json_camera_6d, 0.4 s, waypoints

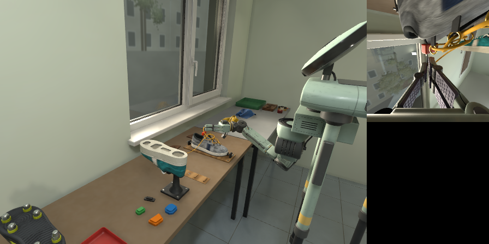R 163 37 1442, -98 2 -20, 20 32 -93, 2. Base. Camera 1439, 3 -94 -33
{"arm": {"position": [0.163, 0.037, 1.442], "rotation": [-0.046, 0.949, 0.313, 0.195, 0.316, -0.928], "gripper": 0.002}, "base": [0.000, 0.000, 0.000]}

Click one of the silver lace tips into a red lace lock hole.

{"arm": {"position": [0.163, 0.050, 1.448], "rotation": [-0.036, 0.949, 0.313, 0.195, 0.314, -0.929], "gripper": 0.000}, "base": [0.000, 0.000, 0.000]}
